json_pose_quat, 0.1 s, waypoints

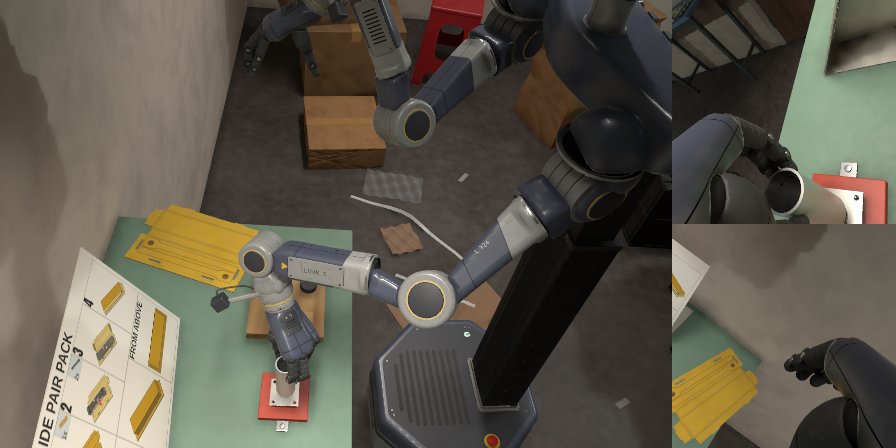R 542 -116 519, 0 0 -100, 100 0 0, 96, tips 15 -12 123, 21 106 124, 4 106 125, -13 107 122, -28 104 102. L 535 286 133, 1 2 -100, 52 -85 -1, 30, tips 15 -23 124, 23 -69 125, 7 -67 125, -10 -43 56, -22 -41 51. Base. Camera 546 842 1173, -9 -66 -75, -100 6 7
{"right": {"position": [0.542, -0.116, 0.519], "rotation": [0.000, -0.707, -0.707, 0.001], "gripper": 0.096, "thumb": [0.015, -0.012, 0.123], "index": [0.021, 0.106, 0.124], "middle": [0.004, 0.106, 0.125], "ring": [-0.013, 0.107, 0.122], "little": [-0.028, 0.104, 0.102]}, "left": {"position": [0.535, 0.286, 0.133], "rotation": [0.010, -0.963, -0.271, -0.010], "gripper": 0.030, "thumb": [0.015, -0.023, 0.124], "index": [0.023, -0.069, 0.125], "middle": [0.007, -0.067, 0.125], "ring": [-0.010, -0.043, 0.056], "little": [-0.022, -0.041, 0.051]}, "base": [0.000, 0.000, 0.000]}

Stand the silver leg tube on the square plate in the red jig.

{"right": {"position": [0.542, -0.117, 0.519]}, "left": {"position": [0.534, 0.287, 0.133], "rotation": [0.009, -0.965, -0.261, -0.016], "gripper": 0.016, "thumb": [0.017, -0.039, 0.121], "index": [0.022, -0.059, 0.123], "middle": [0.007, -0.061, 0.123], "ring": [-0.010, -0.042, 0.056], "little": [-0.021, -0.041, 0.051]}, "base": [-0.001, 0.000, 0.000]}
